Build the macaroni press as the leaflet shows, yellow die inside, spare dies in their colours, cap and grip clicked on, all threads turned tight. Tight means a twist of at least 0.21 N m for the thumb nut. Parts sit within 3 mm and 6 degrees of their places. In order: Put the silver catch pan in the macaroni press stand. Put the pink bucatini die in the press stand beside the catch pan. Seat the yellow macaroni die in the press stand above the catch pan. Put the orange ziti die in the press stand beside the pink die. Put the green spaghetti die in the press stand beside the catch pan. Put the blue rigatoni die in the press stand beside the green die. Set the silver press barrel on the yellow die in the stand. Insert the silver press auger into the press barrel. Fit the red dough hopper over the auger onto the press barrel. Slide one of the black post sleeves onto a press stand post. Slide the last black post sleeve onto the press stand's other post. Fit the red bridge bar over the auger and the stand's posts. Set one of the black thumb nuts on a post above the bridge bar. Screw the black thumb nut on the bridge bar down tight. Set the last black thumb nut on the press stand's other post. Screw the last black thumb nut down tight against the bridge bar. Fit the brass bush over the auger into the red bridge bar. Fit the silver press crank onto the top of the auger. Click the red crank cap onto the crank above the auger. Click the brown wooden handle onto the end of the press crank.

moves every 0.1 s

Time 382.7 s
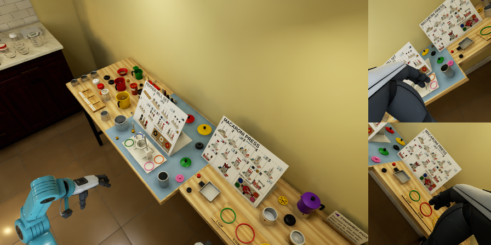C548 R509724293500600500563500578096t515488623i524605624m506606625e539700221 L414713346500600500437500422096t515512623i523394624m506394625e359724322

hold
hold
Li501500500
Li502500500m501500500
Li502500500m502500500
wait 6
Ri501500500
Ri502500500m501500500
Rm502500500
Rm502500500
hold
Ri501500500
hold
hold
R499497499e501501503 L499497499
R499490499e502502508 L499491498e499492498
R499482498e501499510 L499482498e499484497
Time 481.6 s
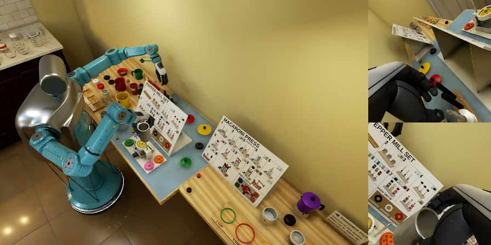C548 R448717437501600500576499564051t515514624i524580625m506580625e389709379 L463747563499600499436500577025t515473625i524434625m506434625e382717594

R475501538
R480513532
R484524526
R487536520
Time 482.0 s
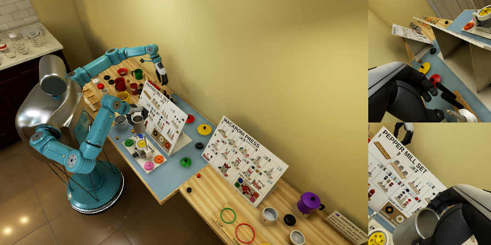C548 R440721451501600500576499564051t516514624i524580625m506580625e391710381 L463748563499600499436500577025t515473625i524434625m506434625e382717594

R491546515
R494552509e499524491
R497553504e497525489
R499546501e497523491
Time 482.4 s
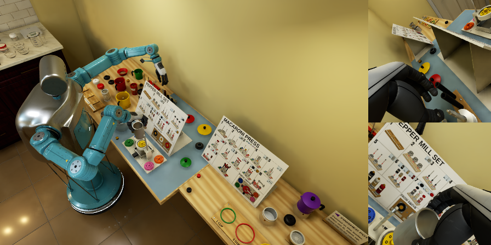C548 R437742456501600500576499564051t516514624i524580625m506580625e391720378 L463748563499600499436500577025t515473625i524434625m506434625e382718594

R500534500e497517494
R499520500
R499509500
hold
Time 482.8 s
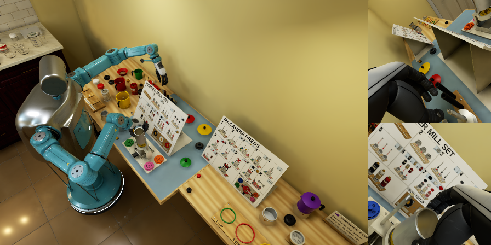C548 R437752456501600500576499565051t516514624i524580625m506580625e390725376 L463747563499600499436500577025t515473625i524434625m506434625e382717594

hold
hold
hold
hold
R501504499500501500500
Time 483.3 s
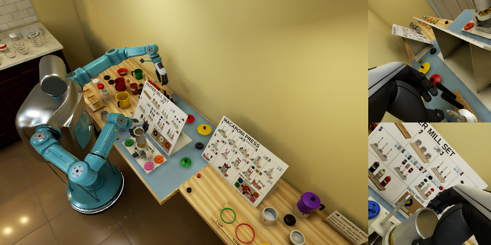C548 R437752456501600500576499565051t516514624i524580625m506580625e390725376 L463747563499600499436500577025t515473625i524434625m506434625e382718594

R501509499499501500500
R500511500
R500509500
R500508500
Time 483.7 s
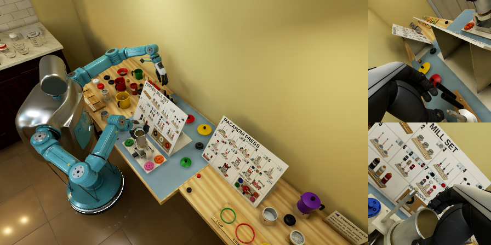C548 R437756456500600499577500564051t516514624i524580625m506580625e390727376 L463748563499600499436500577025t515473625i524434625m506434625e382718594

R500507500
R500507500
R500506500
R500504500
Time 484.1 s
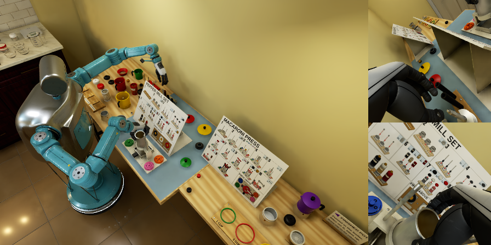C548 R437759456500600499577500564051t516514624i524580625m506580625e389729376 L463747563499600499436500577025t515473625i524434625m506434625e382718594

hold
hold
Rt501510499i499495500m500495499 L500508500
R500500500t499500500i500499500m500499500 L500515500500499500500
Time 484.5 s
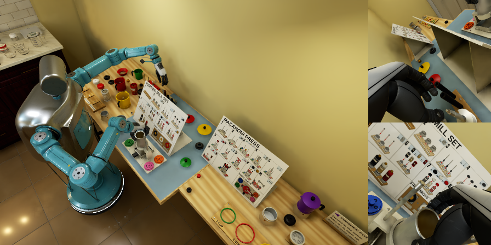C548 R437760456501600499577500564052t516514624i524581625m506580625e389729376 L463749563499600499436500577025t515473625i524434625m506434625e382718594

Rt500499500i500501500m500501500 L500519500
R500499500t500499500i500502500m500502500 L500518500
R500491500t500499500i500503500m500503500 L500511500
R500482500t500504500i500498500m500498500
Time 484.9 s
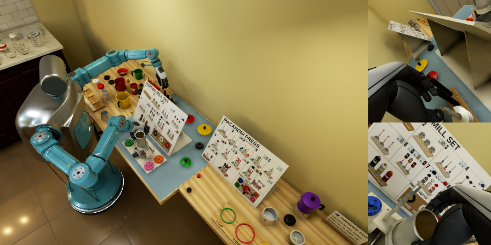C548 R437757456501600499577500564057t516511624i524583625m506583625e390728376 L463755563499600499435500576025t515473625i524434625m506434625e381721596

R500471498t500511499i500494500m500494499
R502465495500502500500t500518498i499490500m500491499 L500500500
R506461487500505500500t501519497i499490499m500491498
R510463478500507500500t501515497i499491498m500491498
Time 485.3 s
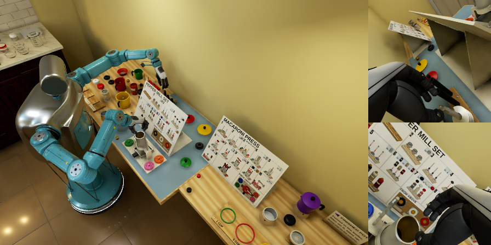C548 R439743452501600499580500560028t516530622i523572625m506573624e390722377 L463755563499600499435500576025t515473625i524434625m506434625e381721596

R515465468500510500500t499490501i501503500m500502501e492481492
R518468461500512500500t499486503m500505502
R519471458500514500500
R520475456500514500500t500494501
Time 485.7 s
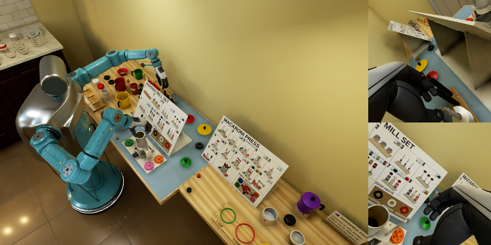C548 R446730436500600500589500545042t515519624i524576625m506576625e386715373 L463755563499600499435500576025t515473625i524434625m506434625e381721596

R521478454500514500500
R521480453500515500500
R521482455500515500500
R519485458499514500500e496489498
